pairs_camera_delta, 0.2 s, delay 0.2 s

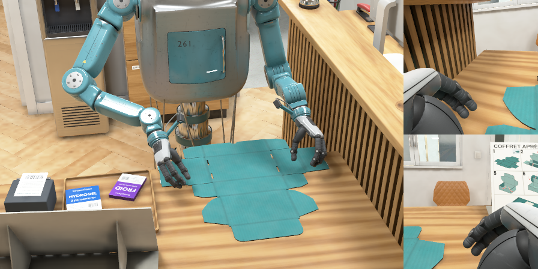R -53 131 1806, 63 78 4, -28 28 -92, 41, tips 15 19 125, 21 75 126, 4 75 126. L 317 77 1896, -28 96 -4, -78 -20 59, 52, tips 15 -13 124, 21 -80 125, 4 -80 125. Base. Camera 1913, -1 -85 -52

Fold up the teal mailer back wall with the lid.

R: position x=-7 y=+11 z=-22 rotation rx=+2.5 ry=+0.1 rz=-8.7 grip=+52 thumb thumb_x=+0 thumb_y=-28 thumb_z=-1 index index_x=+0 index_y=+27 index_z=-1 middle middle_x=+0 middle_y=+29 middle_z=+0 | L: position x=-75 y=-19 z=+38 rotation rx=-7.8 ry=-2.6 rz=+10.3 grip=-13 thumb thumb_x=+0 thumb_y=-6 thumb_z=+0 index index_x=+0 index_y=+8 index_z=+0 middle middle_x=+0 middle_y=+8 middle_z=+0 | base forward=+0 left=+0 turn_left=+0.0
